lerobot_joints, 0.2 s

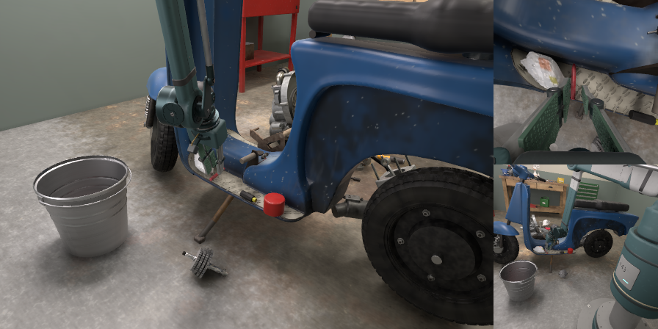R joints 66 80 166 2 68 10, 421 -846 56, 18 -33 -93, -96 -25 -9, 27. Torso joints 9. Camera -339 -145 617, 58 -66 -47, -75 -67 2
{"j1.pos": 65.6, "j2.pos": 80.0, "j3.pos": 165.8, "j4.pos": 1.5, "j5.pos": 67.8, "j6.pos": 10.4, "grip.pos": 16, "t1.pos": 8.6}

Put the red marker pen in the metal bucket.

{"j1.pos": 65.4, "j2.pos": 80.4, "j3.pos": 165.9, "j4.pos": 1.4, "j5.pos": 67.8, "j6.pos": 10.6, "grip.pos": 16, "t1.pos": 8.5}
